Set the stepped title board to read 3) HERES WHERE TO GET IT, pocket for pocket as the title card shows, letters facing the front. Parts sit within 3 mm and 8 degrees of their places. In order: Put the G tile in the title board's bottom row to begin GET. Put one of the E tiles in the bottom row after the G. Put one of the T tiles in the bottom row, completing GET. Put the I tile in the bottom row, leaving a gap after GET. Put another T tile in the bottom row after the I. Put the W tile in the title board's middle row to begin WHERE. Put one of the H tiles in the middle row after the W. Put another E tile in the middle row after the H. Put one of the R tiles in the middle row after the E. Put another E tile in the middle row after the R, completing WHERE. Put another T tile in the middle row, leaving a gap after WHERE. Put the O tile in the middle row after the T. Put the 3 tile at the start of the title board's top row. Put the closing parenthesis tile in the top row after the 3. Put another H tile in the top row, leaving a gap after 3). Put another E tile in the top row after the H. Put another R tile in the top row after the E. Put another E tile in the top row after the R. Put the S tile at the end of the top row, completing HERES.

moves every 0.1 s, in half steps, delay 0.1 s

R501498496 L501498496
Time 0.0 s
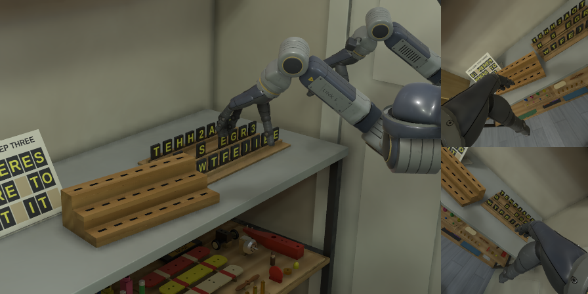C521 R578643725500600500418500557096t515488623i521606624m504606625r487607622l472604602e663635729 L520646650500600500582500443096t515512623i521394624m504394625r487393622l472396602e599641642

hold
R500498498i501500500r500489501l500498501 L500500498
Ri502500500m501500500r500458494l502476507 L500500498
Rm502500500r502436467l506446496
Rm502500500r503448447l507438468
Ri501500500r502476456l504462454
Rl502488463
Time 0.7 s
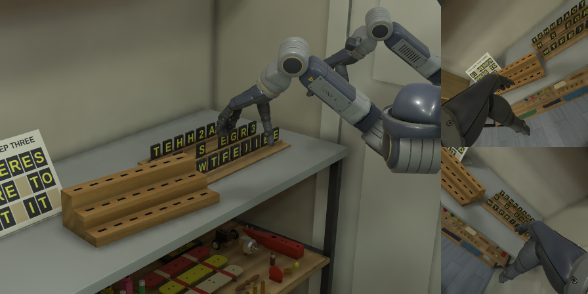C521 R578643725500600500418500557096t515488623i523606624m506606625r489543591l477550598e663635729 L520646650500600500582500443096t515512623i521394624m504394625r487393622l472396602e599641642

Rl500500484
Rr500501495l501500494
Rr500501496l501500498 B500499503
B502498509
B504496518
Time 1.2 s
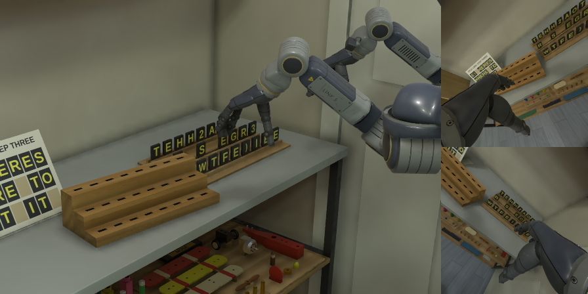C521 R578643725500600500418500557096t515488623i524605624m506606625r490540567l479539560e662635729 L520646650500600500582500443096t515512623i521394624m504394625r487393622l472396602e599641642

B505493528
B506491537
B508489545
B510487553
B511486559
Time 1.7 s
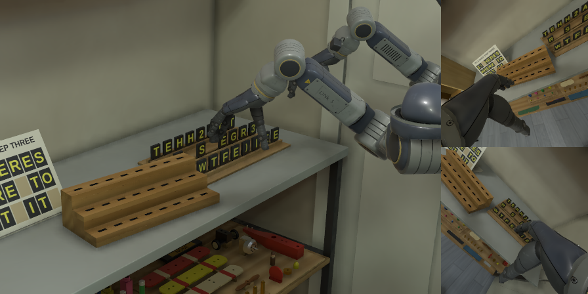C521 R563643722500600500412500547096t515488623i524605624m506606625r490540567l479539560e647635736 L515646641500600500588500453096t515512623i521394624m504394625r487393622l472396602e594641642

B513485565
B514484570
B514483574
B514482576
B515482578
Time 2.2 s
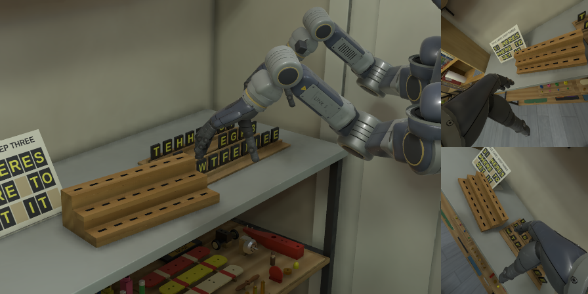C521 R533643710500600500403500523096t515488623i524605624m506606625r490540567l479539560e610635744 L507646618500600500597500477096t515512623i521394624m504394625r487393622l472396602e583641640

R504498498 B515482579
B515482578
B515482577
B514482574
B513483570
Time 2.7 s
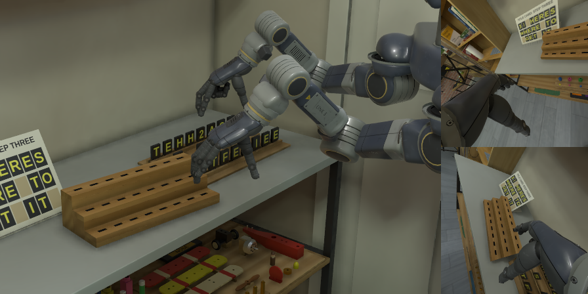C521 R504643686500600500400500492096t515488623i524605624m506606625r490540567l479539560e567635742 L506646591500600500600500508096t515512623i521394624m504394625r487393622l472396602e572641634

B512485565
B511486559
B510487553
B509489546
B507491537
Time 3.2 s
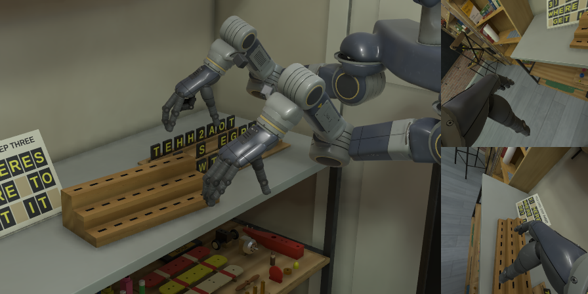C521 R486643661500600500405500468096t515488623i524605624m506606625r490540567l479539560e533635731 L512646569500600500595500531096t515512623i521394624m504394625r487393622l472396602e565641627

B505493528
B503496519
B502498510
hold
hold
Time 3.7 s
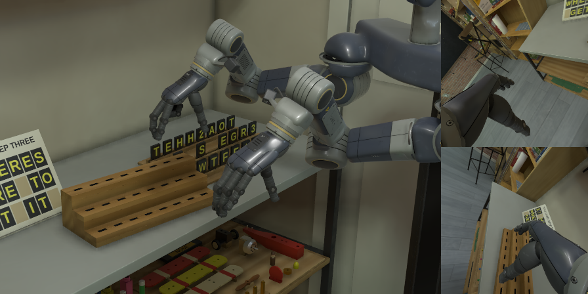C521 R481643650500600500409500459096t515488623i524605624m506606625r490540567l479539560e521635724 L515646561500600500591500541096t515512623i521394624m504394625r487393622l472396602e563641624

hold
R506504517t500508501i500489501m500492500
R513510539t500512501i500485501m500488500
R518514560500506500500t500512501i500487500m500488500
R522518574500512502500t500512500i500489500m500488500
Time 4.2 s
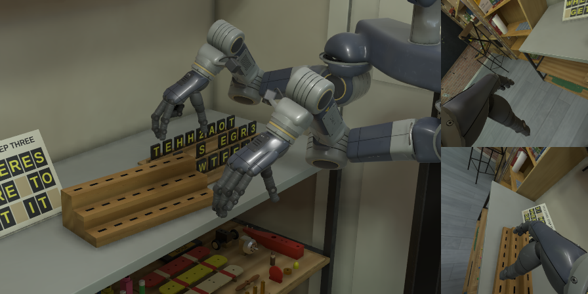C521 R482645654500600500409500459087t515495624i524595626m506599625r490540567l479539560e524638727 L515646561500600500591500541096t515512623i521394624m504394625r487393622l472396602e563641624

R523522586500518502500t500513500i500488500m500488500
R524524592500524502500t500513500i500487500m500488500e574532543
R526524593502526502500t500512500i500488500m500488500e580530542
R526524593502524502500t500511500i500488500m500488500e581534530
R526524591500524502500t500510500i500488500m500488500e583538521
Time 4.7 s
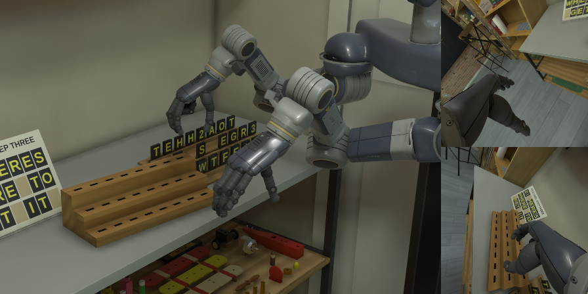C521 R488651678498600500403498477050t515513624i524577625m506581625r490540567l479539560e544647739 L515646561500600500591500541096t515512623i521394624m504394625r487393622l472396602e563641624

R526524591500524502500t500509500i500495500m500488500e585536515
R524524594502526500500t500509500i500496500m500495500
R524524594502526500500t500503500i500498500m500495500
R523522586500522502500t500504500
R522520578500520502500t501506499i500496499m500495499r500500499l500501499e547550474
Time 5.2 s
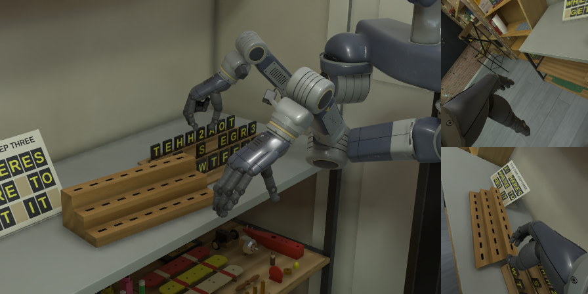C521 R494658704497600501400497501024t515527625i524566626m506567625r490540567l479539560e567658742 L515646561500600500591500541096t515512623i521394624m504394625r487393622l472396602e563641624

R520518576502520502500t500502500i500499500m500499500e523564457
R520520578502520502500e511566446
R523524588502524502500i500502500e507560445
R526526595502526502500i500501500e503554445
R527526599500526502500e495544448
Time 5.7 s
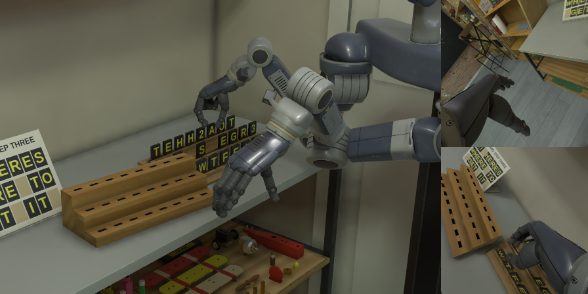C521 R499665728495600502402495521020t515529624i524564625m506564625r490540566l479540559e575675730 L515646561500600500591500541096t515512623i521394624m504394625r487393622l472396602e563641624

R527526599500526502500e488534455
R527526599502528502500e483526462
R525526600502528502500e478518469
R525524600502526502500e473510475
R525524600502526502500e469506482
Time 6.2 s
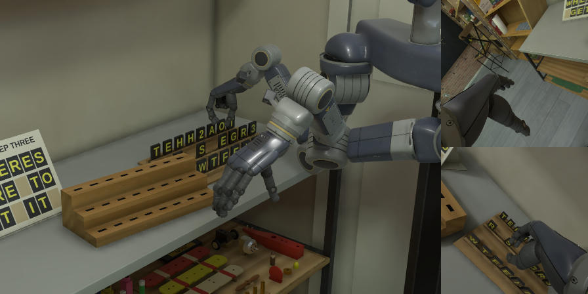C521 R506673756494600502411494546020t515529625i524565625m506564625r490540566l479540559e572684719 L515646561500600500591500541096t515512623i521394624m504394625r487393622l472396602e563641624

R525526600502526502500e466502488
R525524598502524502500e467496496
R522522592502516502500e471490506
R519522586e478486515
R518524578
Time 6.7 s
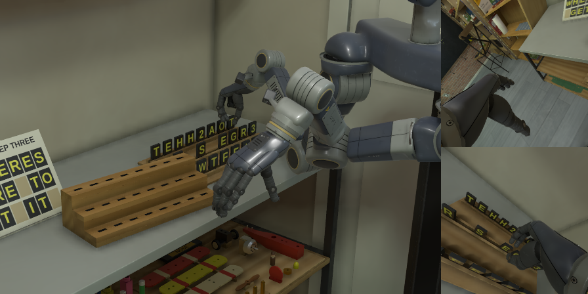C521 R513681783494600504423493564020t515529625i524565625m506564625r490540566l479540559e564683717 L515646561500600500591500541096t515512623i521394624m504394625r487393622l472396602e563641624

R515526569e490484519
R510530547e487492506
R503530526e491500495
R501518510
hold
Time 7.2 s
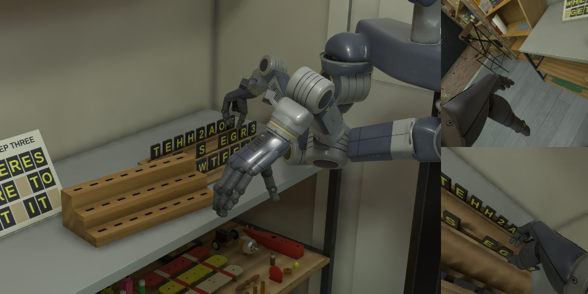C521 R517690799494600504423493564020t515529625i524565625m506564625r490540566l479540559e561680720 L515646561500600500591500541096t515512623i521394624m504394625r487393622l472396602e563641624

hold
hold
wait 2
R500496498
R502494498
hold
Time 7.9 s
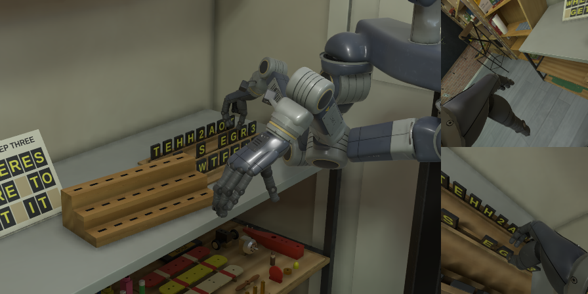C521 R517690799494600505423492564020t515529625i524565625m506564625r490540566l479540559e561681720 L515646561500600500591500541096t515512623i521394624m504394625r487393622l472396602e563641624

hold
hold
R500514498t500506500i500495500m500495500
R496528499
R498524498i500495500m500494500
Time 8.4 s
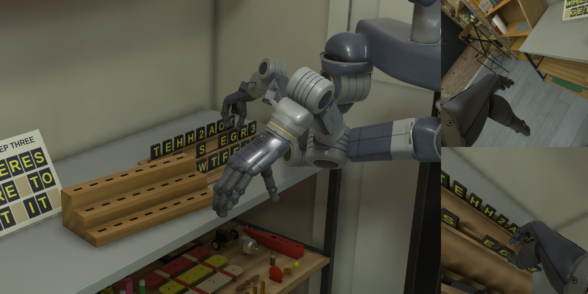C521 R516692799494600505423492564016t515531625i524563625m506562626r490540566l479540559e561681719 L515646561500600500591500541096t515512623i521394624m504394625r487393622l472396602e563641624

R502514500t500505500i500495500m500494500
Rt500505500i500495500m500495500
Rt500505500i500495500m500494500
Rt500500499i500496500m500499500
Rt500508498i499497499m500496498
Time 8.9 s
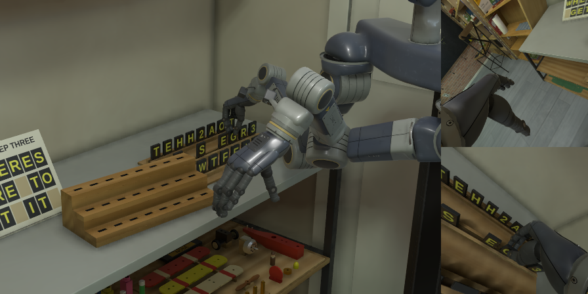C521 R516695799494600505423492564005t515536625i524556626m506555626r490540566l479540559e562682718 L515646561500600500591500541096t515512623i521394624m504394625r487393622l472396602e563641624

Rt501515494i498495497m500494496r500500497l500500498
Rt502520492i498493496m500492495
R502496498t502518493r500500497l501500497
R502492498i499491497m499491496r500500497
R502476500l501501498
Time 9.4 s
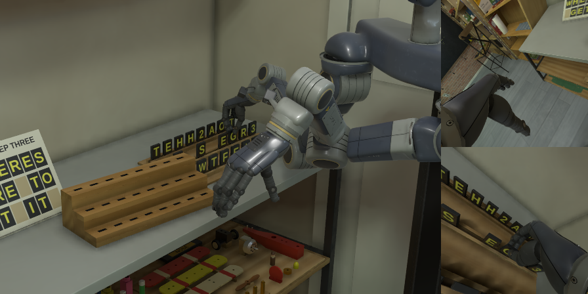C521 R516695799494600505423492564003t515538624i524556625m507555625r490540563l479540556e562682718 L515646561500600500591500541096t515512623i521394624m504394625r487393622l472396602e563641624

R502456500r500500497l500500498
R501438496
R498422488r500501497l500500498
R488416469
R477420450
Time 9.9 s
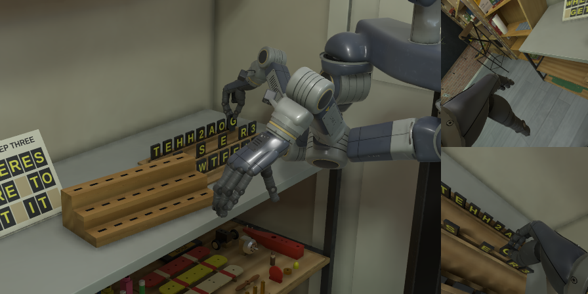C521 R515679797494600505424492564002t515538624i524556625m507555626r490541559l479540553e559678722 L515646561500600500591500541096t515512623i521394624m504394625r487393622l472396602e563641624

R469440429r500501498l500501498
R463460414
R458480407
R455492405500502500500r500501499l500501499
R455498405500504500500
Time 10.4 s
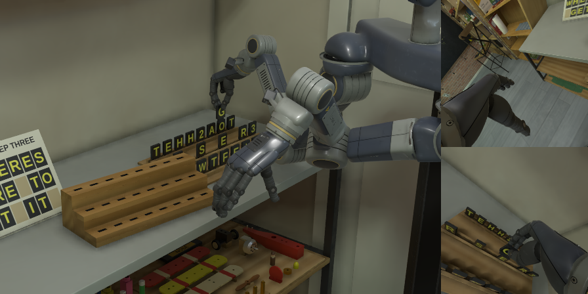C521 R504668775494600505424492564002t515538624i524556625m507555626r490542557l478541551e553678719 L515646561500600500591500541096t515512623i521394624m504394625r487393622l472396602e563641624

R457498403
R457498403498502500500e490514469
R455498405498504500500
R456498407500504500500
R455498405
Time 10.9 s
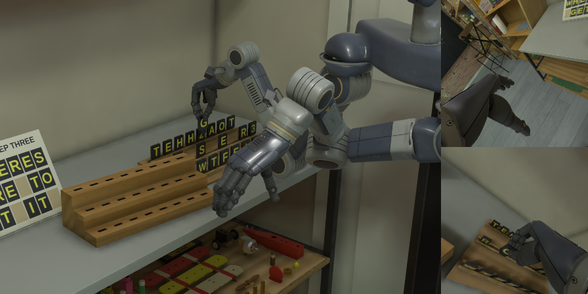C521 R491667749494600506426492567002t515538624i524556625m507555626r490542556l478542551e550683709 L515646561500600500591500541096t515512623i521394624m504394625r487393622l472396602e563641624

R455498403500502500500
R457498403498504500500
R457498405498504500500
R455496405
R455496405500502500500
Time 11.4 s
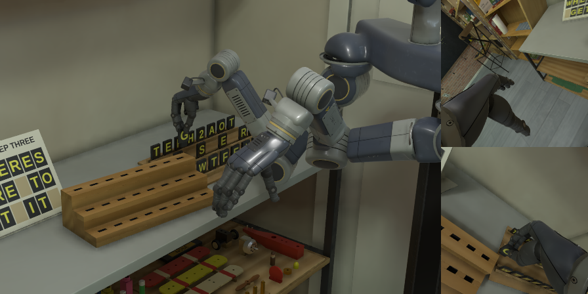C521 R478668722494600505428492569002t515538624i524556625m507555626r490542556l478542551e544683700 L515646561500600500591500541096t515512623i521394624m504394625r487393622l472396602e563641624

R457498405500504500500e467486476
R460498408500504500500
R460498412
R463498416500502500500
R465498420
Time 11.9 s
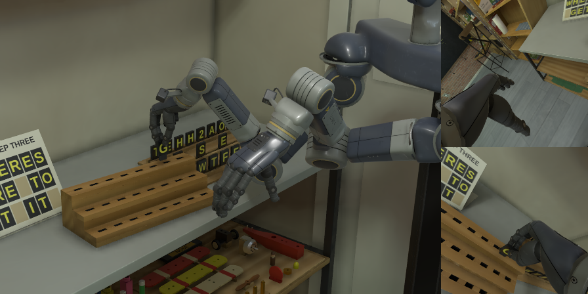C521 R466667697495600506430492571002t515538624i524556625m507555626r490542556l478542551e534679692 L515646561500600500591500541096t515512623i521394624m504394625r487393622l472396602e563641624

R461496416500502502500
R458496409500504502500
R458498407
R460500410498502500500
R463502416498502500500
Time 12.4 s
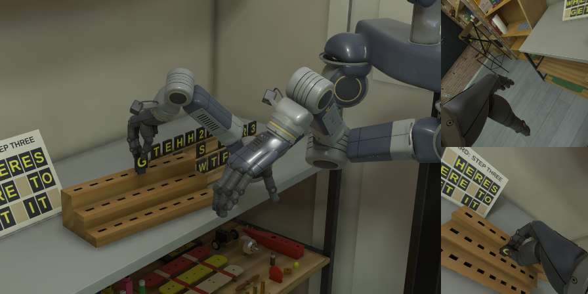C521 R454667672495600506432492573002t515538624i524556625m507555626r490542556l478542551e525672681 L515646561500600500591500541096t515512623i521394624m504394625r487393622l472396602e563641624

R466510422t502517494m499490495
R468526425e487478463
R471542433500500502500e494486469
R480558452
R488566471
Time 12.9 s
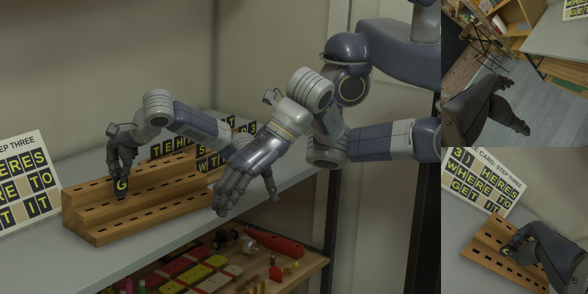C521 R444675652495600506433492574003t515537624i524555625m506555625r490542556l478542551e520666669 L515646561500600500591500541096t515512623i521394624m504394625r487393622l472396602e563641624

R496560486
R501546496
R504526499
R502506500
hold
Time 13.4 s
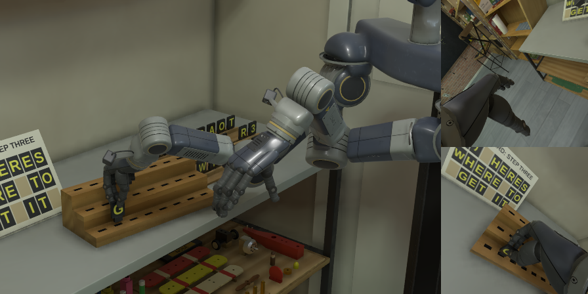C521 R443688649495600506433492574003t515537624i524555625m506555625r490542556l478542551e524670668 L515646561500600500591500541096t515512623i521394624m504394625r487393622l472396602e563641624

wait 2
R504498499
R504500499
R504504501
R504508501
R504508501
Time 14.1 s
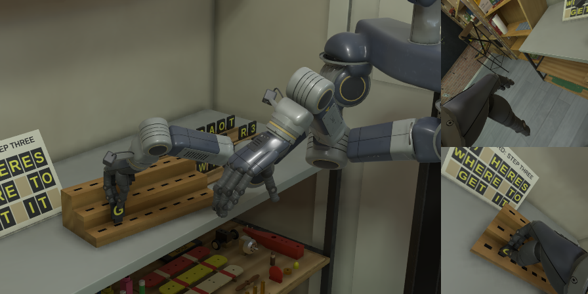C521 R443689650495600506433492574003t515537624i524555625m506555625r490542556l478542551e524670668 L515646561500600500591500541096t515512623i521394624m504394625r487393622l472396602e563641624

R504508501
R502508500
R502508500
R504508499
R502506500
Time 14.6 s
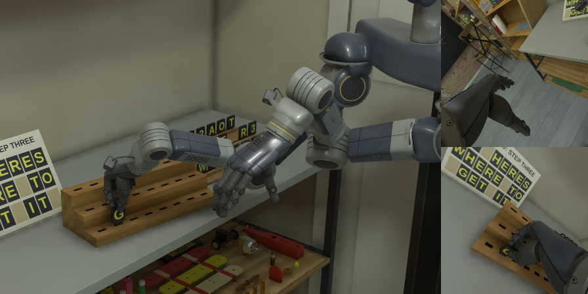C521 R443692650495600506433492574003t516537624i524555625m506555625r490542556l478542551e525672668 L515646561500600500591500541096t515512623i521394624m504394625r487393622l472396602e563641624

R502506500
R504508499
hold
hold
R502500500t502514495i498493497m499493496
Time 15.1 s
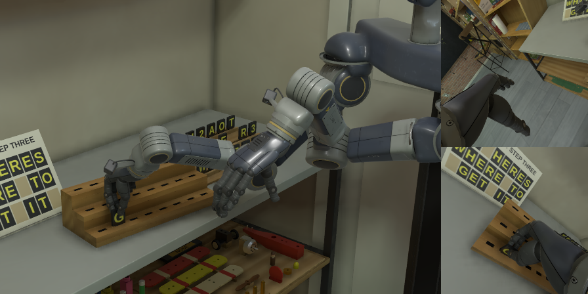C521 R443693650494600506433492574003t516537624i524555625m506555625r490542556l478542551e526672668 L515646561500600500591500541096t515512623i521394624m504394625r487393622l472396602e563641624

R502502500t501505499i499497499m500497499
R502500500t500499500i500501500m500501500
R504498499t500498500i500502500m500502500
R504496499t500497500i500503500m500503500
R502494500t500496500i500504500m500504500
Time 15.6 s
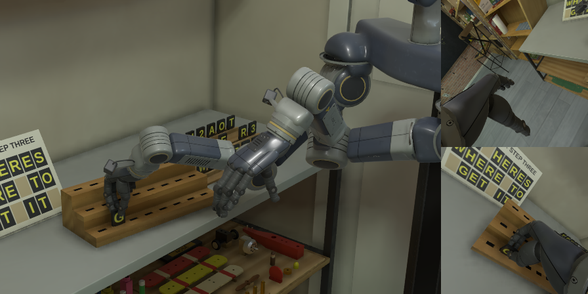C521 R443693650495600506433492574007t516535625i524557625m506557626r490542556l478542551e526672668 L515646561500600500591500541096t515512623i521394624m504394625r487393622l472396602e563641624

R502482500t500493500i500507500m500508500r500499504l500499501
R504468499t500495500l501498505
R507450505500498500500r500497505l500498504
R510438513r500499505l501498506
R520440528r500499505
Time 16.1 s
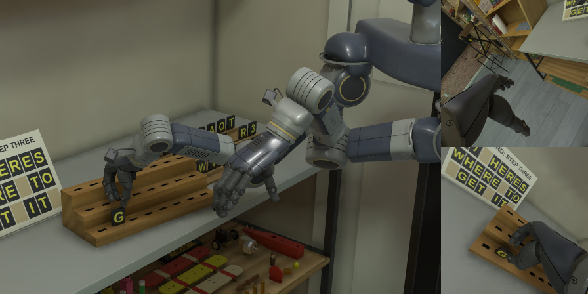C521 R444685651495600506432492573021t515529625i524564625m506565625r490540561l478540555e524671668 L515646561500600500591500541096t515512623i521394624m504394625r487393622l472396602e563641624

R532452542r500501503l501500504
R539468553500498500500r500500502l500500502e509516535
R544482559
R546492563500498500500
R547496567502498500500
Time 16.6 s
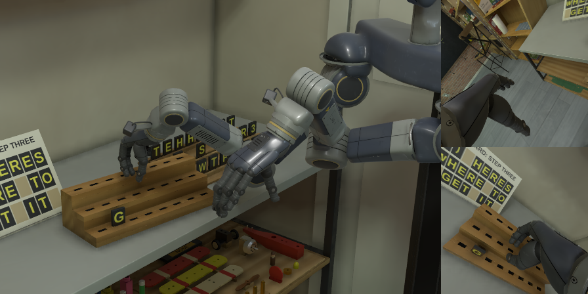C521 R453676664494600505432492573021t515528625i524564625m506565626r490540566l479539559e526673676 L515646561500600500591500541096t515512623i521394624m504394625r487393622l472396602e563641624

R549500570502498500500
R554502574500498498500
R557502579500498498500
R559504583500498500500
R561504585502496500500
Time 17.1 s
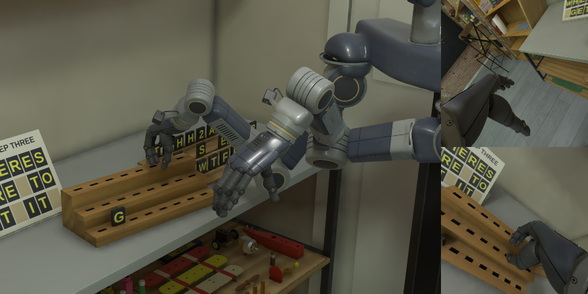C521 R467676685494600505430492571021t515528625i524565625m506565626r490540566l479539559e537682685 L515646561500600500591500541096t515512623i521394624m504394625r487393622l472396602e563641624

R561502585e552524530
R561502585500498500500
R561504585500498500500
R562504587500498500500
R562502587500498500500
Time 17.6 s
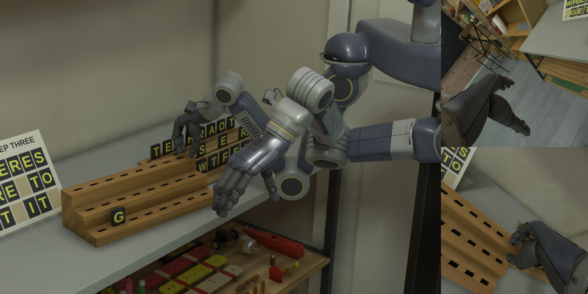C521 R484678710494600505428492569021t515528625i524564625m506565626r490540566l479539559e552690691 L515646561500600500591500541096t515512623i521394624m504394625r487393622l472396602e563641624

R559502585502498500500
R561502585502498498500
R562502587500496500500
R562504587
R561504585500498500500
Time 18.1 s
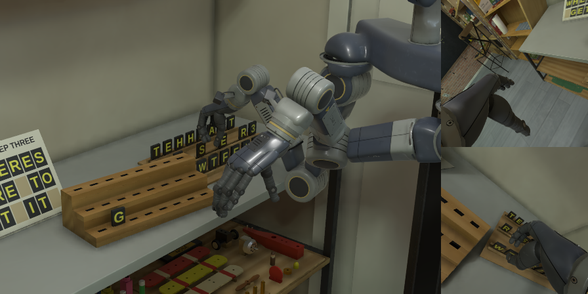C521 R501679734494600505426492567021t515528625i524565625m506565626r490540566l479539559e562692693 L515646561500600500591500541096t515512623i521394624m504394625r487393622l472396602e563641624

R561502585
R562502587502498500500
R562504587502496500500e508492533
R562502587
R561502585500498500500
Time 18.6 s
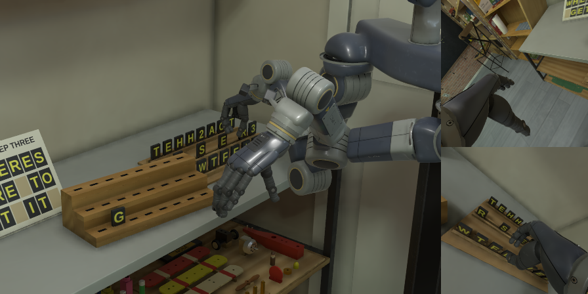C521 R517680758494600505424492565021t515528625i524565625m506565626r490540566l479539559e565691699 L515646561500600500591500541096t515512623i521394624m504394625r487393622l472396602e563641624

R561504585
R561504585
R561504585
R559508583e492476543
R554514574e482478533
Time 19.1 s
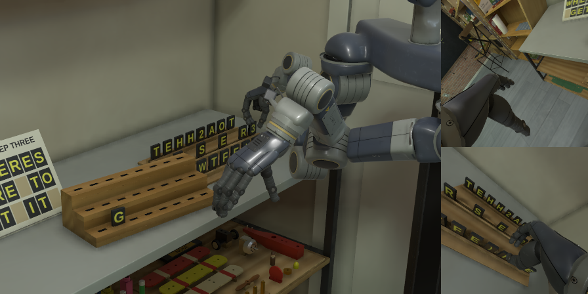C521 R534682783494600505424493564021t515528625i524565625m506565626r490540566l479539559e565687711 L515646561500600500591500541096t515512623i521394624m504394625r487393622l472396602e563641624

R544522559502498500500e487482524
R529532539e491492507
R515534520e489500493
R507522505e491504491
hold
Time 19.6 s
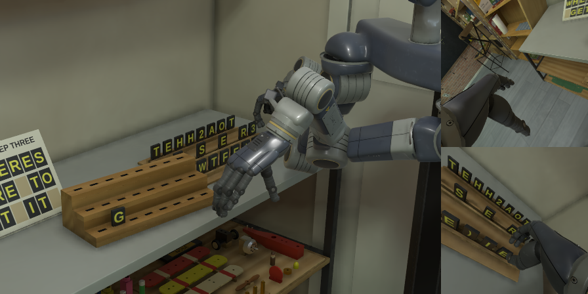C521 R542690795494600505423492563021t515528625i524565625m506565626r490540566l479539559e562683716 L515646561500600500591500541096t515512623i521394624m504394625r487393622l472396602e563641624

hold
hold
R502514498t500505500i500496500m500495500
R500526498t500506500i500495500
R500524500m500494500
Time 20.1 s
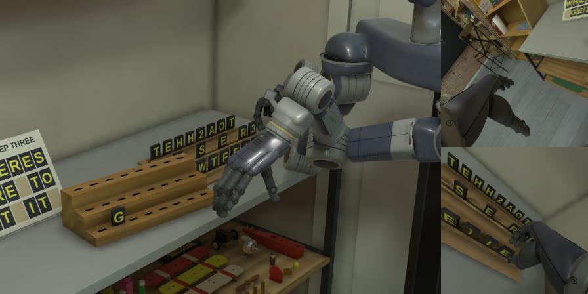C521 R542692795494600505423492563017t516531625i524563625m506563626r490540566l479539559e562684715 L515646561500600500591500541096t515512623i521394624m504394625r487393622l472396602e563641624

R502514500t499505500i500495500m500494500
Rt499505500i500495500m500494500
Rt500505500i500495500m500494500
Rt500501500i499494500m500499500
Rt501507498i499497499m500497498
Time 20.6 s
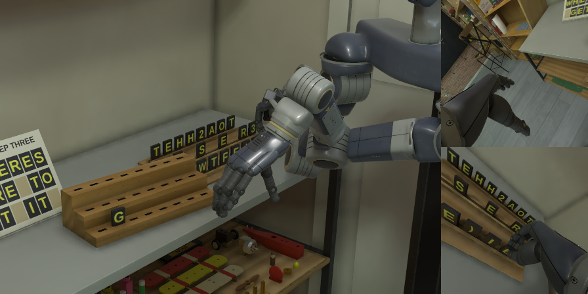C521 R542695795494600505423492563005t515536625i524556626m506555626r490540566l479539559e562685713 L515646561500600500591500541096t515512623i521394624m504394625r487393622l472396602e563641624

Rt501514494i498495497m499494496r500500498l501501498
Rt502520492i498494496m499491495r500500497
Rt502518493l501500497
R502492498i499492497r500500497l500500498
R502476498r500500497l500500498
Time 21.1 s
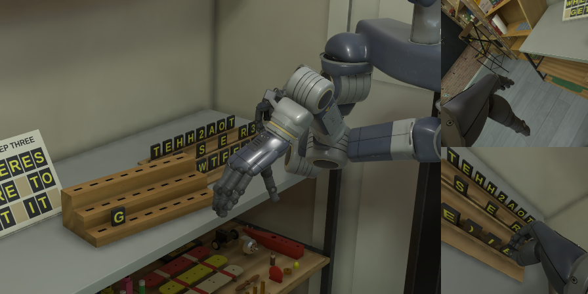C521 R542695795494600505423492563003t515538624i523556625m506555625r491540563l479539557e562685713 L515646561500600500591500541096t515512623i521394624m504394625r487393622l472396602e563641624

R502458498l500500498
R499438494r500500497l500501498
R494426485
R477430463r500501497l500501498
R462440438
